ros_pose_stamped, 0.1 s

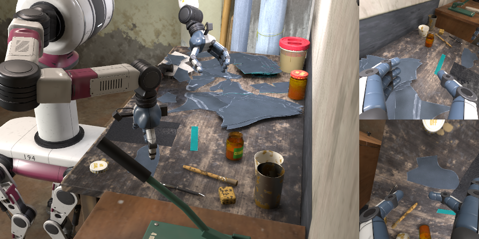R 523 -319 85, 1 5 -100, -49 87 4, 50, tips 0 -42 141, 23 103 129, 0 26 131, -23 102 129. L 625 97 186, 51 -64 -57, -78 -62 0, 79, tips 0 49 145, 23 -48 147, 0 -47 147, -23 -48 147. Camera 883 -1345 771, -22 85 -48, 97 26 1
right_pose: {position: {x: 0.5229, y: -0.3190, z: 0.0850}, orientation: {x: -0.254, y: 0.967, z: 0.024, w: 0.011}}
right_gripper: {position: 0.0503}
right_thumb: {thumb_x: 0.0000, thumb_y: -0.0424, thumb_z: 0.1412}
right_index: {index_x: 0.0230, index_y: 0.1026, index_z: 0.1292}
right_middle: {middle_x: 0.0000, middle_y: 0.0256, middle_z: 0.1307}
right_ring: {ring_x: -0.0230, ring_y: 0.1025, ring_z: 0.1293}
left_pose: {position: {x: 0.6252, y: 0.0969, z: 0.1865}, orientation: {x: 0.798, y: -0.387, z: 0.416, w: 0.201}}
left_gripper: {position: 0.0789}
left_thumb: {thumb_x: 0.0000, thumb_y: 0.0492, thumb_z: 0.1448}
left_index: {index_x: 0.0230, index_y: -0.0477, index_z: 0.1466}
left_middle: {middle_x: 0.0000, middle_y: -0.0474, middle_z: 0.1466}
left_ring: {ring_x: -0.0230, ring_y: -0.0481, ring_z: 0.1467}

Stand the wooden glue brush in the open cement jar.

right_pose: {position: {x: 0.5504, y: -0.3127, z: 0.0850}, orientation: {x: -0.177, y: 0.984, z: 0.032, w: 0.013}}
right_gripper: {position: 0.0363}
right_thumb: {thumb_x: 0.0000, thumb_y: -0.0310, thumb_z: 0.1291}
right_index: {index_x: 0.0230, index_y: 0.1026, index_z: 0.1293}
right_middle: {middle_x: 0.0000, middle_y: 0.0208, middle_z: 0.1307}
right_ring: {ring_x: -0.0230, ring_y: 0.1028, ring_z: 0.1293}
left_pose: {position: {x: 0.6251, y: 0.0970, z: 0.1864}, orientation: {x: 0.798, y: -0.387, z: 0.415, w: 0.201}}
left_gripper: {position: 0.0798}
left_thumb: {thumb_x: 0.0000, thumb_y: 0.0502, thumb_z: 0.1446}
left_index: {index_x: 0.0230, index_y: -0.0480, index_z: 0.1466}
left_middle: {middle_x: 0.0000, middle_y: -0.0478, middle_z: 0.1466}
left_ring: {ring_x: -0.0230, ring_y: -0.0484, ring_z: 0.1467}
